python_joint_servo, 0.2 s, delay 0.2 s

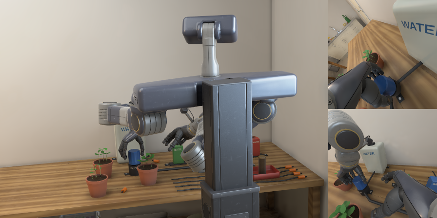R joints -68 54 83 99 -4 -76 -6, 538 35 139, 5 72 -69, 100 -7 0, 87, tips 15 -4 124, 24 98 125, 6 97 125, -10 40 66, -21 39 60. L joints 15 85 -97 57 62 -98 120, 609 186 95, -2 -9 -100, -20 -98 9, 64, tips 15 -7 124, 21 -86 126, 4 -86 125, -13 -86 121, -28 -88 110. Torso joints 612. Base. Camera -1425 520 754, 95 -23 -21, -25 -97 -5
right.servo_j([-1.187, 0.945, 1.444, 1.724, -0.067, -1.320, -0.112])
right.gripper.move(0.087)
right.move_thumb(0.015, -0.004, 0.124)
right.move_index(0.024, 0.098, 0.125)
right.move_middle(0.006, 0.097, 0.125)
right.move_ring(-0.010, 0.040, 0.066)
right.move_little(-0.021, 0.039, 0.060)
left.servo_j([0.270, 1.477, -1.686, 0.990, 1.076, -1.703, 2.101])
left.gripper.move(0.064)
left.move_thumb(0.015, -0.007, 0.124)
left.move_index(0.021, -0.086, 0.126)
left.move_middle(0.004, -0.086, 0.125)
left.move_ring(-0.013, -0.086, 0.121)
left.move_little(-0.028, -0.088, 0.110)
torso.move(0.612)
base.move(0.000, 0.000, 0.000)

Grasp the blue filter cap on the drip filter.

right.servo_j([-1.189, 0.941, 1.449, 1.722, -0.062, -1.315, -0.114])
right.move_middle(0.006, 0.098, 0.125)
right.move_little(-0.022, 0.039, 0.060)
left.servo_j([0.013, 1.438, -1.546, 0.409, 1.185, -1.921, 2.520])
left.move_little(-0.028, -0.088, 0.109)
torso.move(0.614)
